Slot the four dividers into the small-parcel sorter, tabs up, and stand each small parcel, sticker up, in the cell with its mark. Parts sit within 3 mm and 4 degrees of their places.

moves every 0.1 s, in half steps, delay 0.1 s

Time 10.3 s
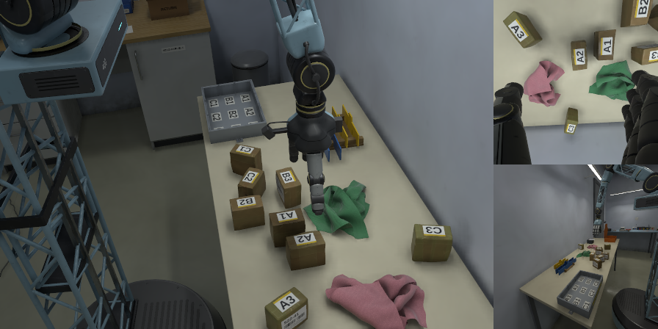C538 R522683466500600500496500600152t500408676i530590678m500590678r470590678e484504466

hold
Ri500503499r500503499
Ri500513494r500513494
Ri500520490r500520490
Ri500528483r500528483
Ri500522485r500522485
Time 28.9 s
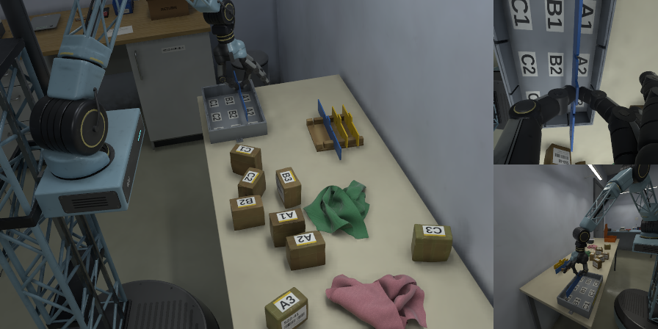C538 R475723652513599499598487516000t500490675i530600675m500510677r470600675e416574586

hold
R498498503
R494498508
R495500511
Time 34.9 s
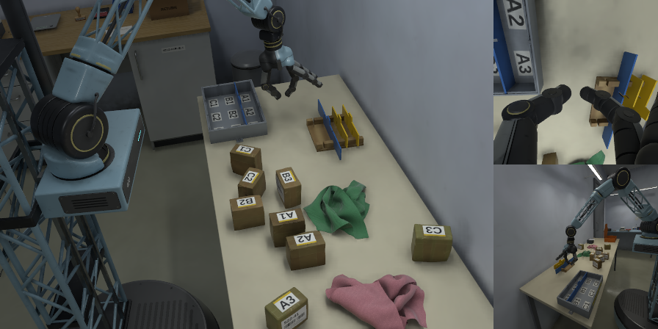C538 R519722627512599502598488514012t500481676i530623659m500517678r470625657e444577571

R593508446500502500500e556522474
R593510444500502500500
R592514445
R581516453501502498500
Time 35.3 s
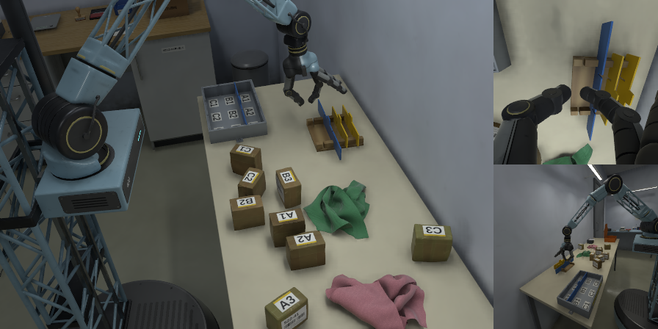C538 R538724616512599501599488512012t500481676i530622659m500517678r470625657e456582566

R568520460
R547522472
R527522483
R510512493
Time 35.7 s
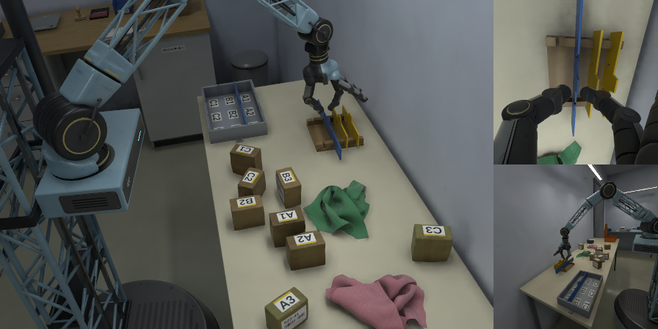C538 R550728609512599502599488512012t500481676i530622659m500517678r470625657e463587563

hold
hold
R500500500
hold
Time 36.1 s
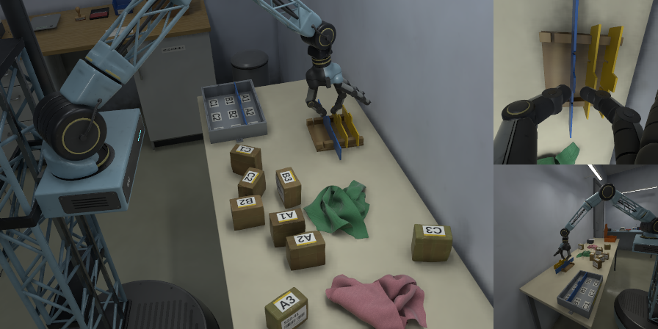C538 R550729608512599502599488512012t500481676i530622659m500517678r470625657e463587563

R500506500
R501514498498500499500
R501526498
R500532500
R500530500
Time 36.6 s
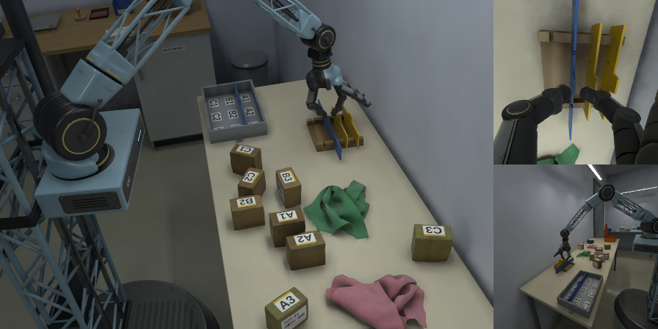C538 R551733608513599501598487512012t500481676i530622659m500517678r470625657e464590565

R498524499
R498516499
hold
R500500500
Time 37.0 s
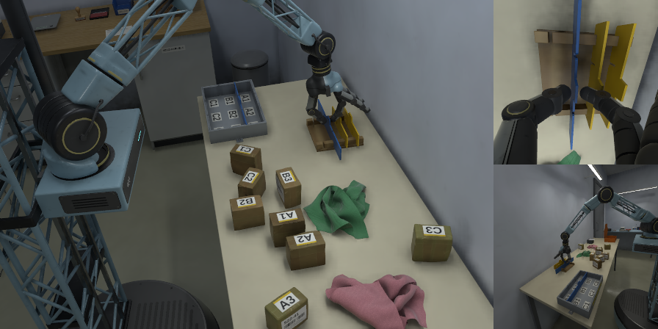C538 R551738608513599501599487512012t500481676i530622659m500517678r470625657e465592565

hold
hold
R500500500t500503500i500502498m500497500
Rt500505500m500495500
hold
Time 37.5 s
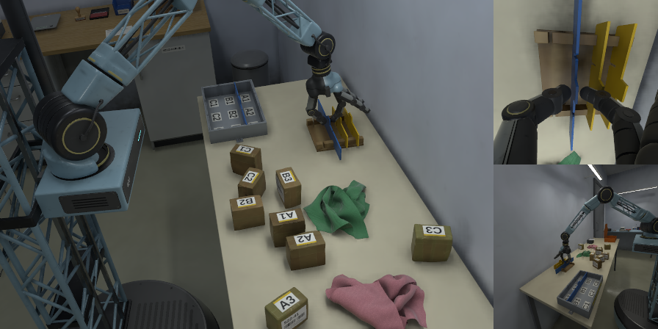C538 R551737608513599501598487512012t500481676i530622659m500516678r470625657e465592565

Rt500505500i500503497m500495500
Rt500505500m500495500
Rm500495500
Rt500504498i500503497m500492496r500499501
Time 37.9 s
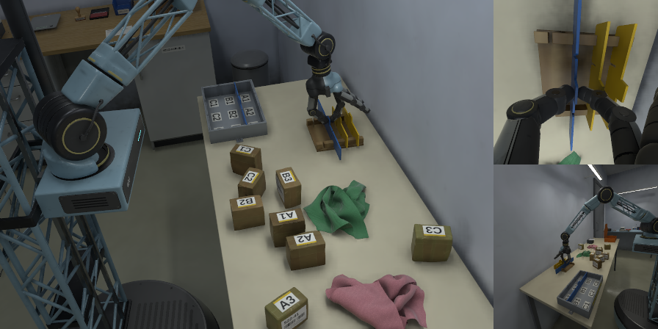C538 R551738608513599501598487512002t500486676i530621660m500511678r470625657e465592565

Rt500514493i500500499m500477488r500494505
Rt500523487i500497503m500465478r500493506
Rt500525486i500494505m500463476r500492506
R500490500t500525486i500494505m500462476r500492506
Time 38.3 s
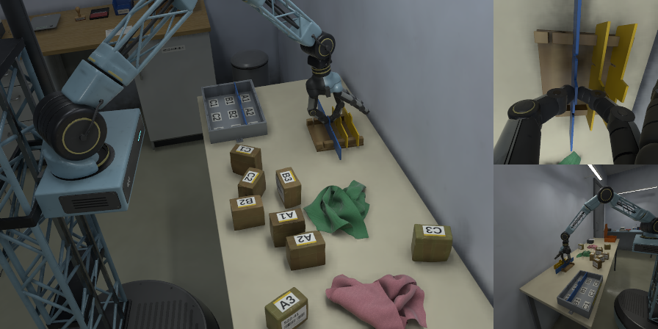C538 R551738608513599501598487512000t500488675i530617664m500509677r470619661e465592565

R500474500t500524487i500493505r500492506
R496452502r500492505
R486434505i500496503r500492505
R465428514i500495503r500492505
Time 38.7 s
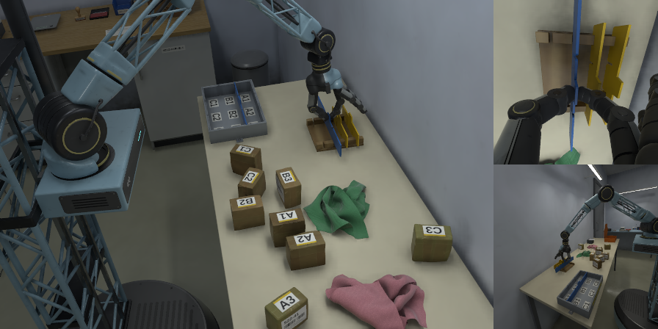C538 R550731608513599501598487512000t500489675i530610669m500509677r470609668e462587564

R437430529i500496502r500492505
R415444539i500499501r500492505
R403458546i500497502r500492504
R398472545497498500500
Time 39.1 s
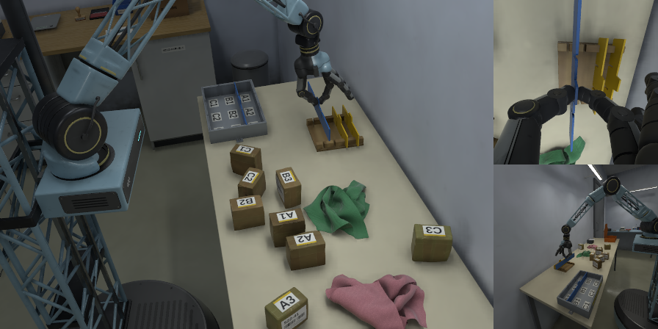C538 R537719614513599501598487512000t500489675i530607671m500509677r470600674e450576565

R397478546i500498501
R396484548r500497501
R396488548
R394494547499498502500i500498501
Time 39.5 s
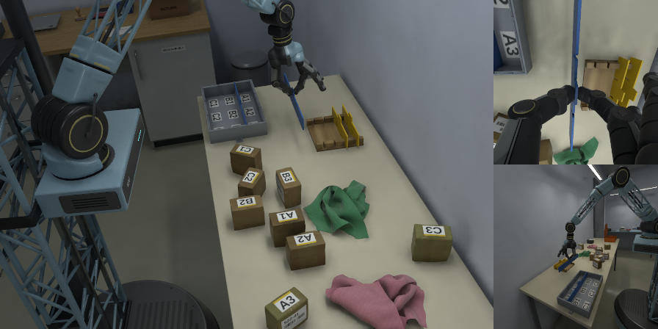C538 R517715624514599501598486513000t500489675i530604672m500509677r470595676e437570570

R396496548
R396500548499498502500
R396502548
R396506548497498500500i500498501
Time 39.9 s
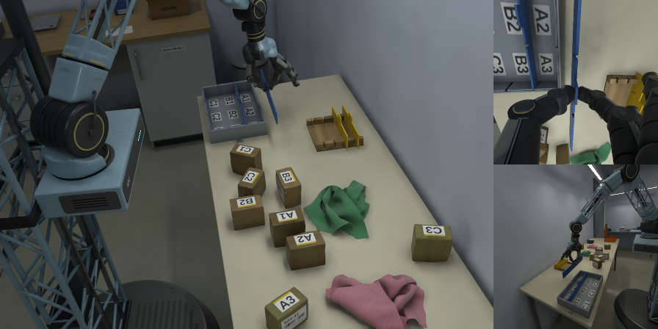C538 R496714634513599500598487514000t500489675i530603673m500509677r470594676e425567574

R397508546
R397512546
R397516546
R404520544499498502500i500498501
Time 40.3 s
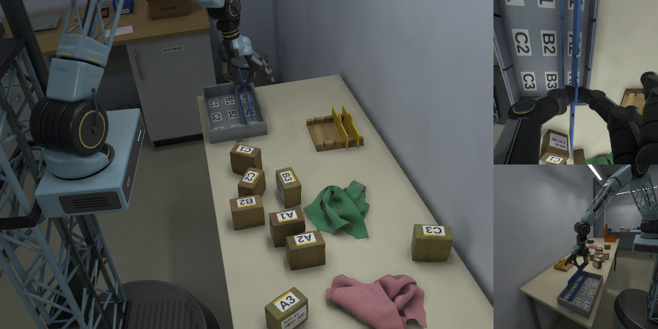C538 R475716643513599499598487514000t500489675i530601674m500509677r470594676e413567579

R416524538
R437524529
R460522518
R479518509
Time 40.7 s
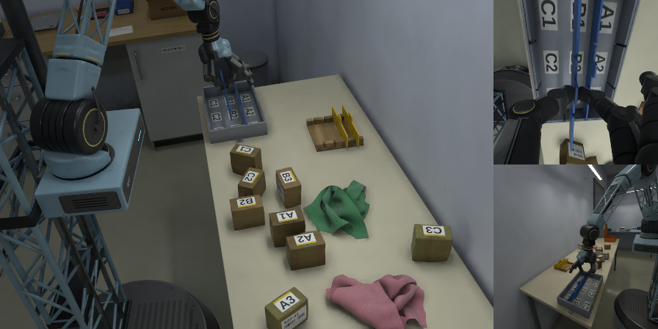C538 R460721651513599498598487515000t500489675i530600675m500509677r470594676e407569584

hold
hold
hold
hold
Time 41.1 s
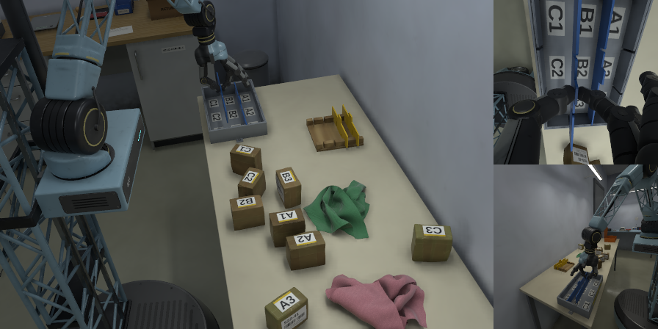C538 R458723651513599499598488515000t500489675i530599675m500509677r470594676e407570585

R500500500
R501504498501498498500
R501508498
R501512498
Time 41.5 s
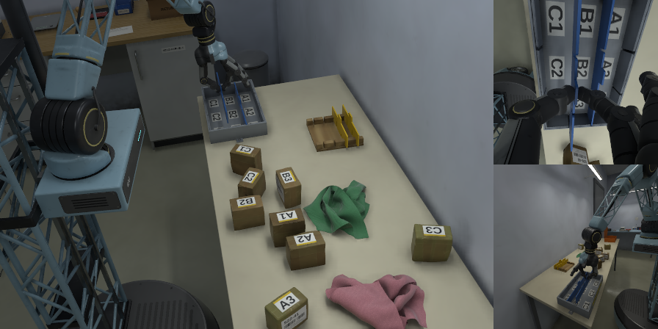C538 R458724651513599499598487516000t500489675i530599675m500509677r470594676e407570585

R501512498
R500510500
R499508502
R498508503
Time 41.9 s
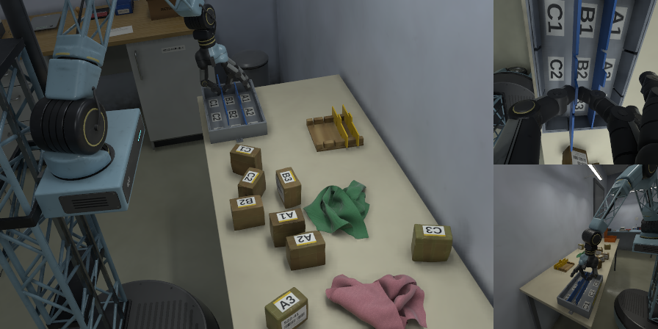C538 R458726651513599499598487516000t500489675i530599675m500509677r470594676e407571586

R499510502502500501500
R500510500
R501512498503500500500
R501512498
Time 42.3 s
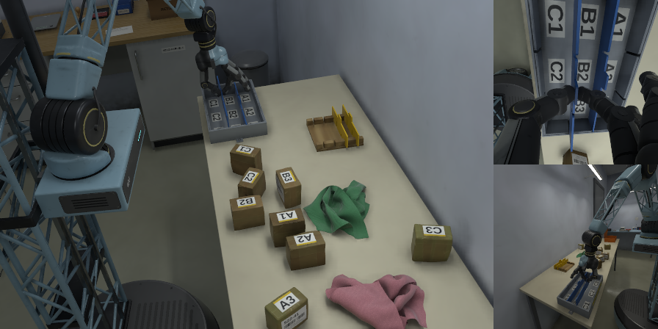C538 R458728652513599500598487516000t500489675i530599675m500509677r470594676e408572587

R501512498503500500500
R501510498
R500510497503500500500
R500512497503500500500
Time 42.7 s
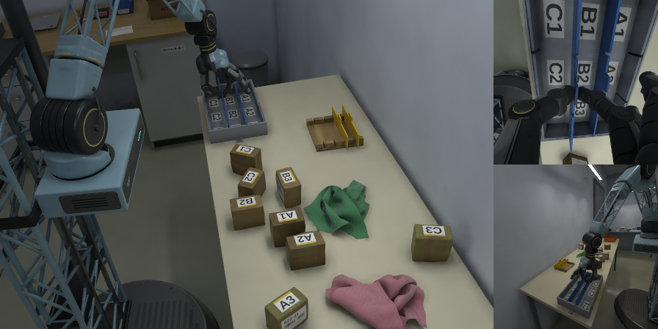C538 R458731651513599502598487516000t500489675i530599675m500509677r470594676e408573588

R500512497502500501500
R501512498
R500510500
R499512502
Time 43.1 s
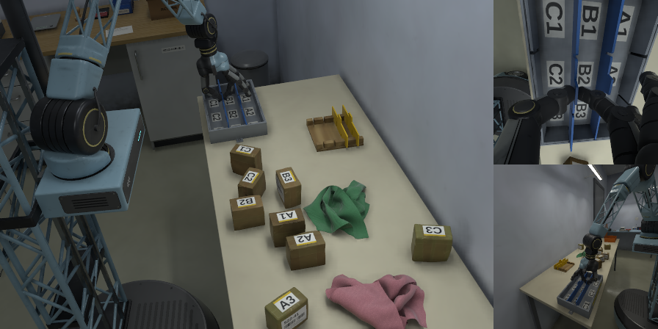C538 R458733651513599502598487516000t500489675i530599675m500509677r470594676e410574588

R500512500
R500512500
R498512499
R498512499
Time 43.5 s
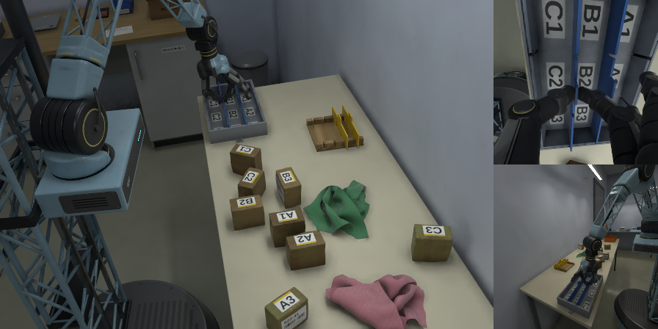C538 R458735651513599502598487516000t500489675i530599675m500509677r470594676e410576589

R500512500
R500510500
R501510498
R501508498
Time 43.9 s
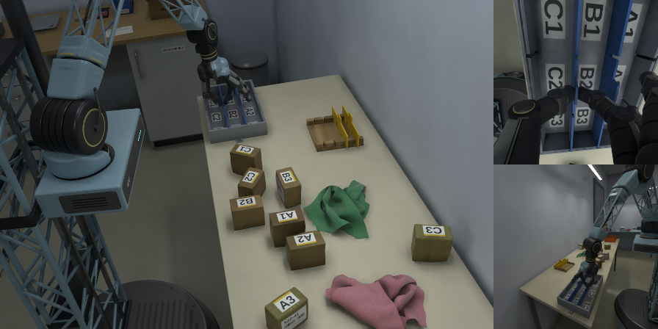C538 R458738651513599502598487516000t500489675i530599675m500509677r470594676e410577591

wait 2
R500500500t500515493m500476488
Rt500503499m500495498
Rt500499500m500501500
hold
R500500500t500499500
R500496500m500500499
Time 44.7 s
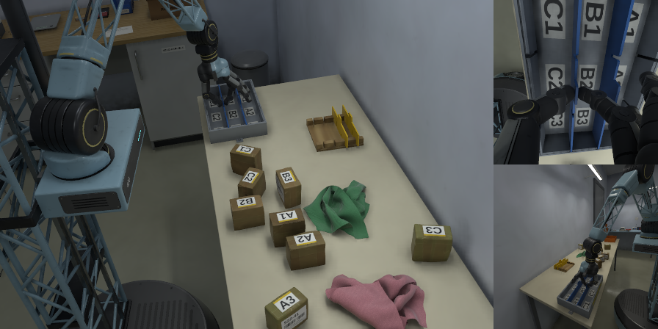C538 R458738651513599502598487516001t500487675i530599675m500511678r470594676e411578591

R501478498t500496500m500503500
R504458498500498500500t500494500i500511493m500506500r500514493
R521438491500484500500t500493500i500515491r500520489
R542434483500466500500t500497500i500516490r500520488
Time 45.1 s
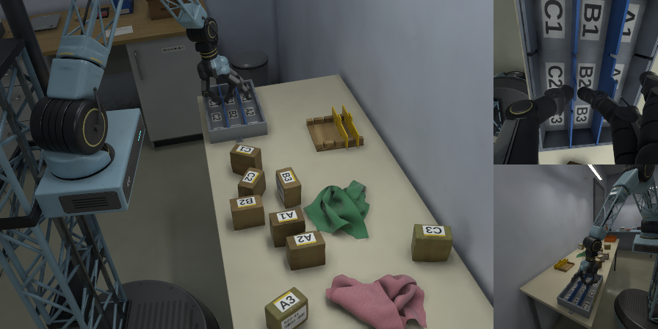C538 R459733651513599503598487517009t500483675i530604672m500515678r470601673e411573587

R565446475500450500500i500513490m500501500r500516489
R574462472499442502500r500512491
R578476470499440502500i500505496r500508493
R580482471499440502500i500504497r500505496
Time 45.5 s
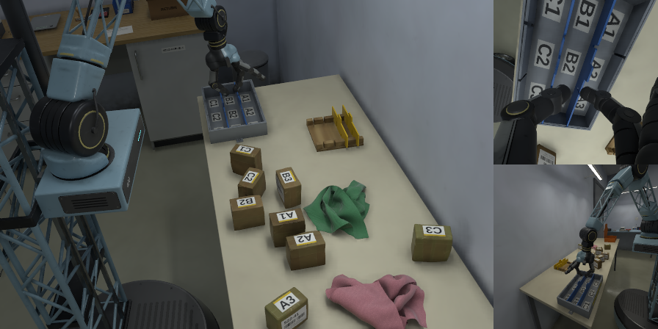C538 R471723646511599506586487550013t500480675i530616664m500517678r470621660e425568575

R581486470499440502500
R581488470499438502500i500505496
R581492470499436502500i500505495
R584492469499434502500
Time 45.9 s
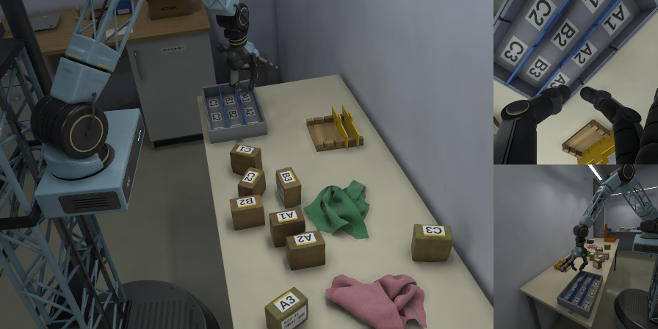C538 R487720641507599509557488581013t500480675i530621660m500517678r470625657e442569564

R585494468499432502500i500504496
R591496467499430502500i500503497
R593498466500428500500i500503497
R596500466500426500500
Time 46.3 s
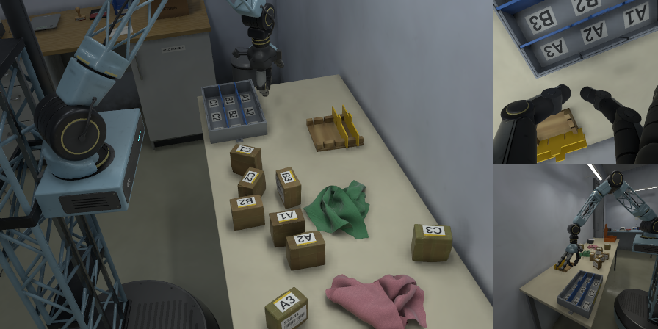C538 R502719635502599510519490598013t500480675i530620661m500517678r470625657e455573555

R599502466500424500500i500503497
R599502466498424499500i500503497
R599504466498424499500i500503497
R596504466498424499500i500506494
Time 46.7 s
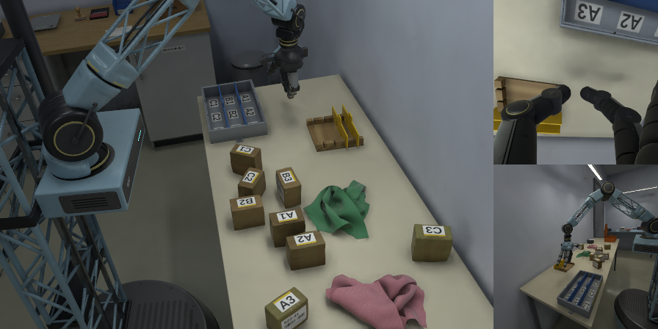C538 R522719628497600509467490594013t500480675i530618663m500517678r470625657e472583543

R596508466498422499500
R596510466500422497500
R596512466500424497500
R598514467500424497500
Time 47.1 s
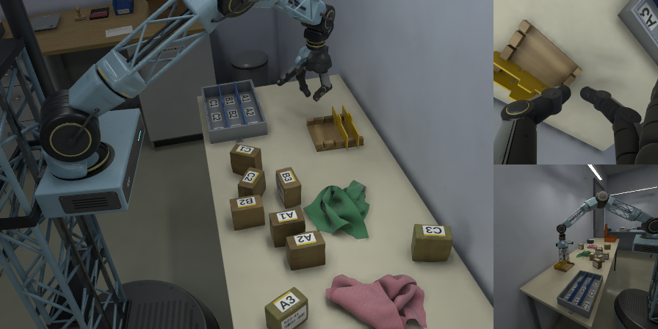C538 R541721621493600505423491564013t500480675i530619662m500517678r470625657e485596536

R597516469500424497500
R591520470500428497500
R580522471500436497500
R564526477500448497500
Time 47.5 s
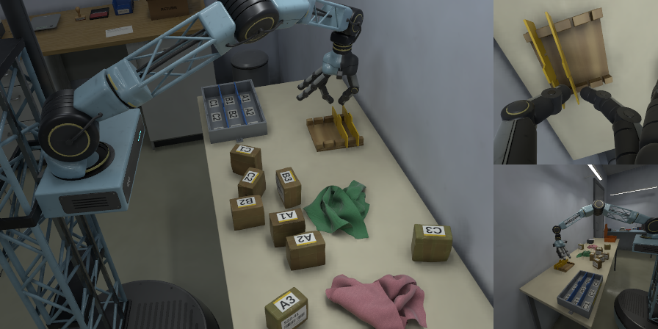C538 R562724613492600501401492511013t500480675i530619662m500517678r470625657e495616534

R543528484500464497500
R523524492501480498500
R508512499
hold
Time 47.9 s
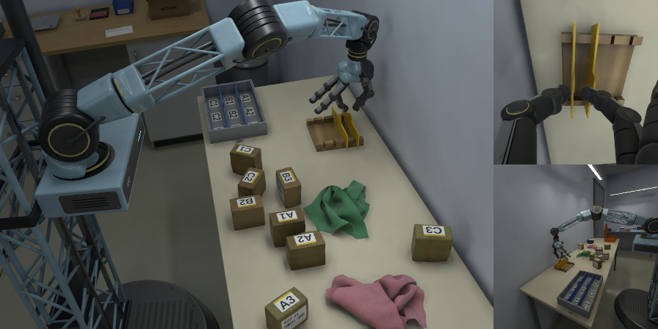C538 R570729610492600500401492488013t500480675i530619662m500517678r470625657e497623534

hold
hold
R500510500498500499500
R500520500
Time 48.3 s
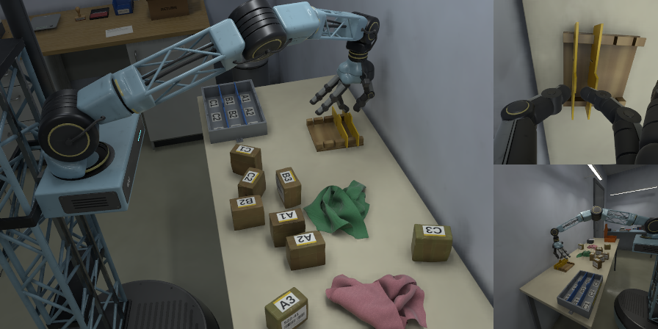C538 R570729610493600500401493489013t500480675i530619662m500517678r470625657e497623535

R499530502
R500532500
R498528499
R500520500
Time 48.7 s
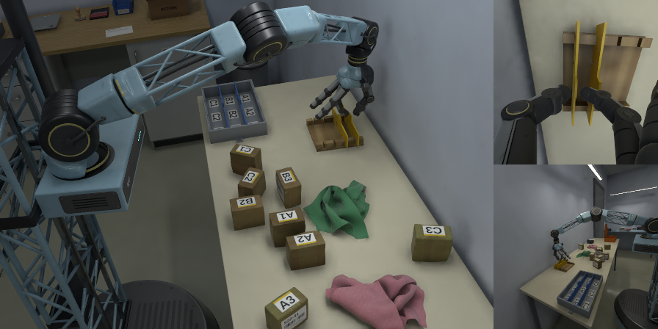C538 R570735610493600499401493489013t500480675i530619662m500517678r470625657e497627536

R500510500
hold
hold
hold
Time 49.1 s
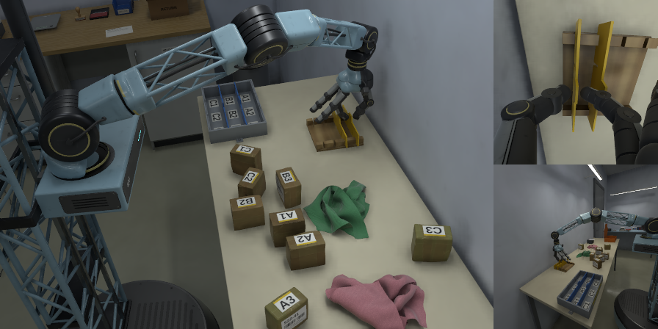C538 R570737610493600499401493489013t500480675i530619662m500517678r470625657e498627536

Rt500501500m500498500
Rt500504500m500496500
Rm500496500
Rt500504500m500496500
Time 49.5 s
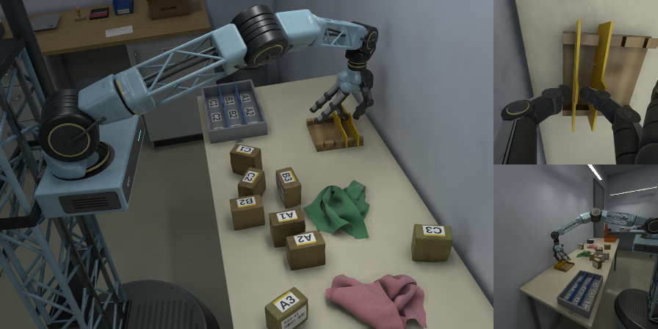C538 R570737610493600499401493489011t500481675i530619662m500516678r470625657e498627536

Rt500504500m500496500
Rt500504500m500496500
Rt500504500m500496500
Rt500501500m500498499
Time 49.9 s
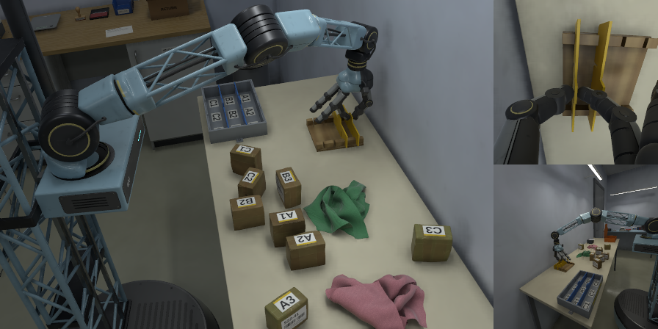C538 R570737610493600499401493489002t500486676i530619662m500511678r470625657e498627536

Rt500510495i500503497m500483491r500497502
Rt500519490i500499500m500469482r500494505
R500494500t500525486i500496503m500463476r500491507
R500480500t500523487i500495504m500464477r500493506
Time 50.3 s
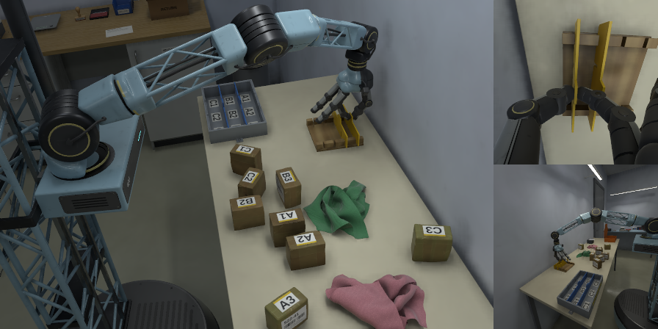C538 R570737610493600499401493489000t500488675i530615665m500509677r470617663e498627536

R500460500i500497502m500464478r500495504
R500436500t500523488i500498501r500497502
R492420501500504500500i500498501
R470414508500512500500i500495503r500498501
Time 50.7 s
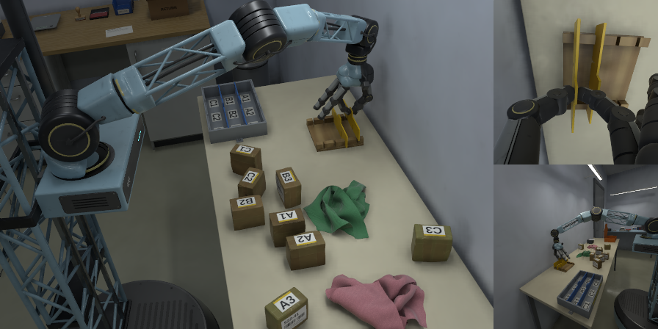C538 R570730610493600499401493488000t500489674i530610669m500509677r470611668e497623535

R443418513499524502500i500494504
R419434520500534503500
R402456526500542503500
R394474527502546501500
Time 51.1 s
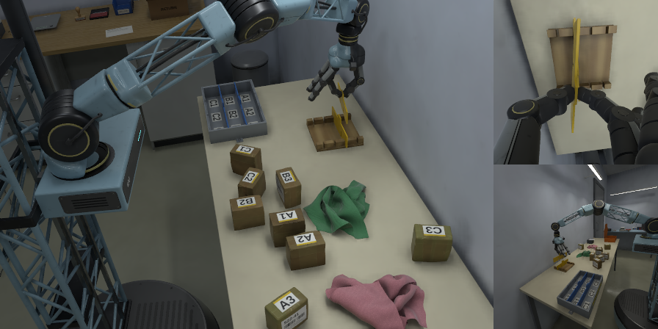C538 R560715613493600500400493503000t500489674i530605672m500509677r470604673e492607533

R393482529502546501500
R390488529503546502500
R390492529502546504500
R390498529502546504500
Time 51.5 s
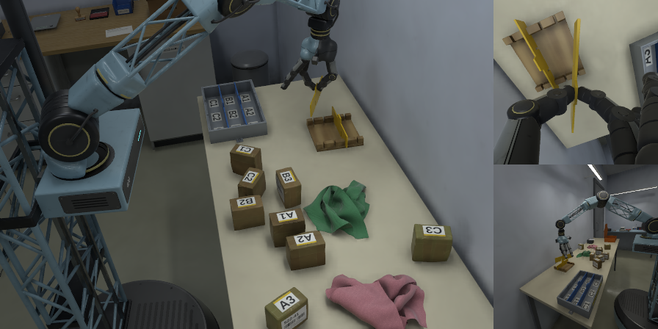C538 R536711620494600504408493538000t500489674i530603673m500509677r470604673e480588533

R390500529503546502500
R390504529502546501500
R390506529502546501500
R390510529502546501500
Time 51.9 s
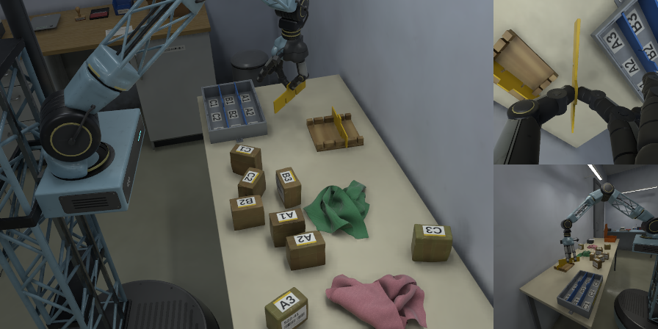C538 R517711625495600507422492563000t500489674i530603673m500509677r470604673e472579536

R391512527502546501500
R391514527502546501500
R390516529502546501500
R391522527502546501500
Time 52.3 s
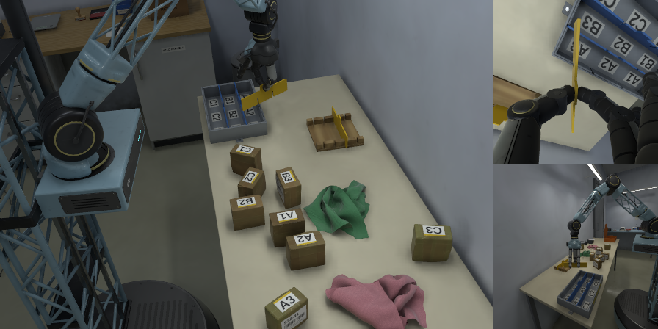C538 R493714632498600510450490586000t500489674i530603673m500509677r470604673e457569547

R397524526503544500500
R409528523503538500500
R427528519501530498500
R453528510500520500500
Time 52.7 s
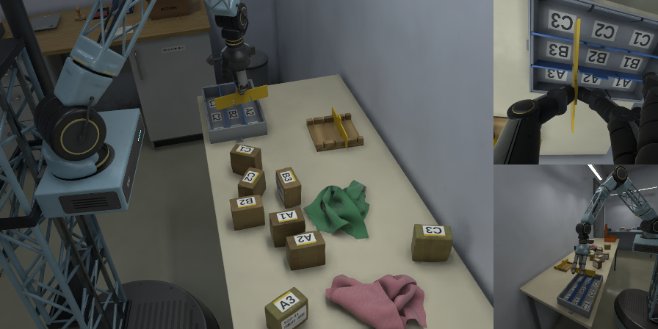C538 R473719637501599511477489597000t500489674i530603673m500509677r470604673e444565557

R475522507500510500500
R490512503
R497504500
hold
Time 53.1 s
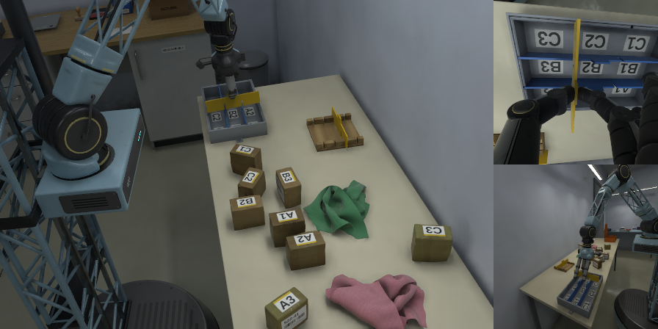C538 R468723639502599511484489598000t500489674i530603673m500509677r470604673e442566560

hold
hold
R500502500499502502500
R499506502
R500510503
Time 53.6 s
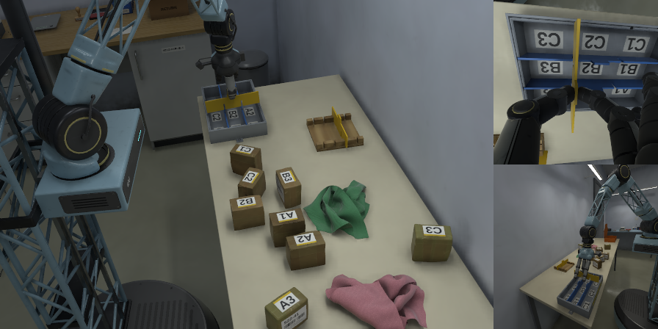C538 R468723639502599511484490598000t500489674i530603673m500509677r470604673e443567560

R499512502499500502500
R499510502
R497508500
R496508499
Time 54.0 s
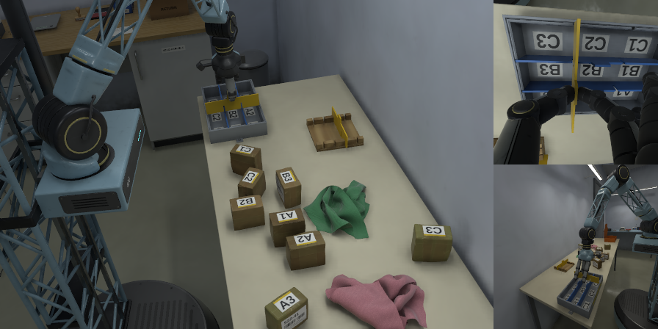C538 R468726639501599510485490598000t500489674i530603673m500509677r470604673e444568562

R497510498
R498512499
R498512499499500502500
R498514499
